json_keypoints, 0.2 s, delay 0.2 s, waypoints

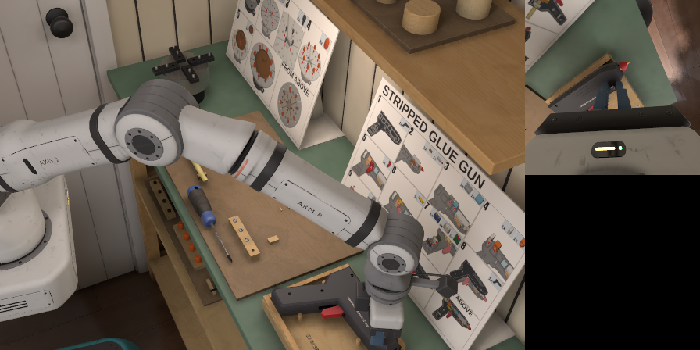R 641 -384 75, 0 0 -100, -34 -94 0, 14. Base. Camera 290 -936 1035, 20 69 -69, 96 -27 0
{"arm": {"points": [640.8, -384.8, 194.9, 646.7, -368.3, 75.0, 635.0, -400.4, 74.8]}, "base": [0.0, 0.0, 0.000]}

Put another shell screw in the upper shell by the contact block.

{"arm": {"points": [639.0, -381.1, 202.6, 643.9, -364.2, 82.6, 634.1, -397.1, 82.5]}, "base": [0.3, 0.0, 0.000]}
